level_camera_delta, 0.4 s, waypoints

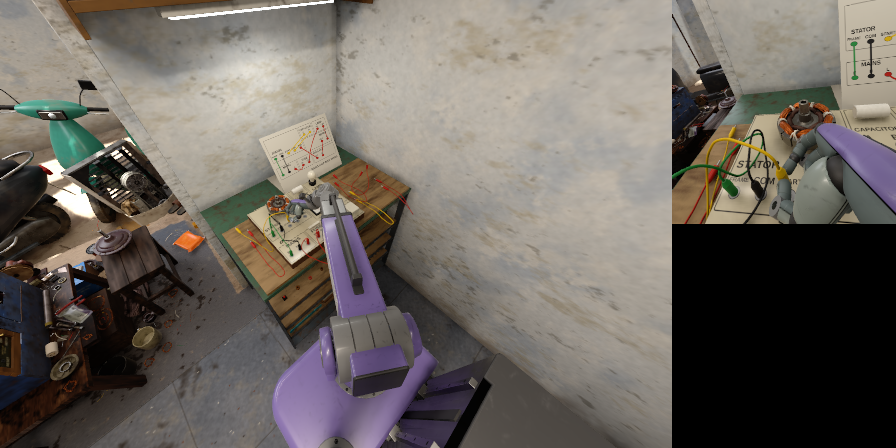R -206 725 638, -53 71 -47, -53 15 83, 0, tips 17 38 103, 19 59 104, 7 33 70, -8 28 64, -17 31 56. Base. Head -42 50. Camera 1673, 0 76 65, 100 0 0

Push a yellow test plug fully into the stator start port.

R484443503525494495500t501506496i501495497m500500500r500500499l501500501 B500500500
